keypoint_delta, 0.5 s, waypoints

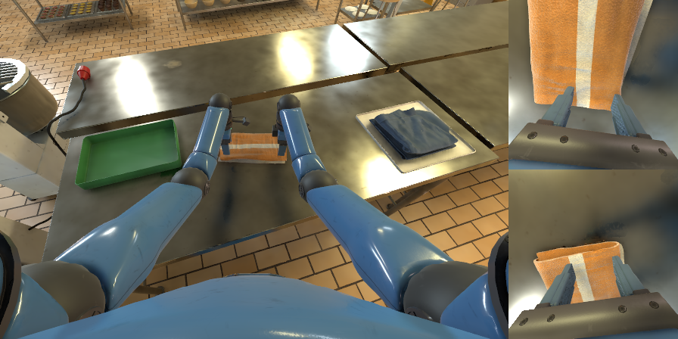R 117 699 568, 0 100 0, -4 0 -100, 63. L -118 698 573, 0 100 0, -3 0 -100, 63. Base. Head 0 57. Camera 749, 0 84 54, 100 0 0

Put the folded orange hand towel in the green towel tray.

R500521499 L499521499502500500502500500 B500500500 E500500
